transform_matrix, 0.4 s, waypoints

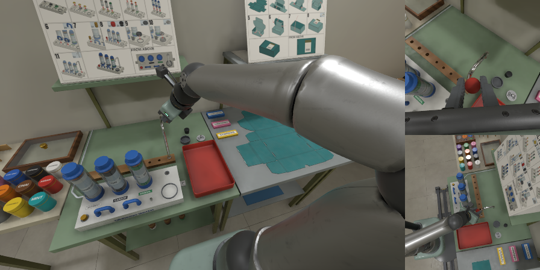R 468 123 278, 54 35 -76, 67 -73 13, 25. Base. Camera 12 127 603, 70 -20 -69, -28 -96 0
matrix: 0.511 0.668 0.541 0.468 0.582 -0.732 0.353 0.123 0.632 0.135 -0.763 0.278; gripper: 0.025
base: 0.000 0.000 0.000

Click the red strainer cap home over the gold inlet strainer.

matrix: 0.445 0.782 0.436 0.358 0.675 -0.613 0.410 0.220 0.588 0.112 -0.801 0.280; gripper: 0.015
